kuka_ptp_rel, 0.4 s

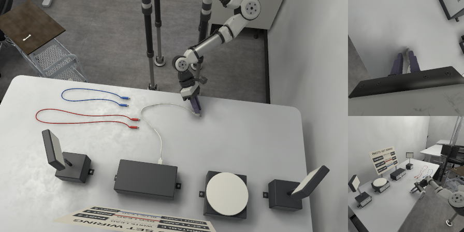R joints -84 68 126 123 -5 -80 -145, 660 169 26, 55 44 -70, 83 -26 49, 17. Torso joints 687. Base. Camera 1246 122 1089, -45 -5 -89, -13 99 1

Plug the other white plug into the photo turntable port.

PTP_REL {A1 -0.19, A2 0.03, A3 -0.21, A4 0.20, A5 -0.15, A6 -0.06, A7 0.29}
GRIP(16.9)
